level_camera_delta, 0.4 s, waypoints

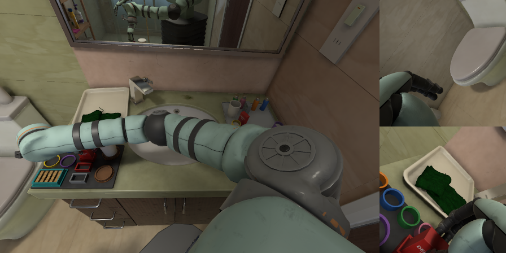R -350 521 332, 1 100 1, -5 -1 100, 16, tips 13 25 104, 18 53 105, 3 54 106. L -485 463 -68, 0 100 0, 97 0 -24, 81, tips 13 10 103, 18 -89 104, 3 -90 105. Base. Head -46 45. Camera 601, 5 75 66, 100 -7 0

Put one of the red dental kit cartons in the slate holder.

R500501500500500500498t500500500m500500500 L500500500 B500500500
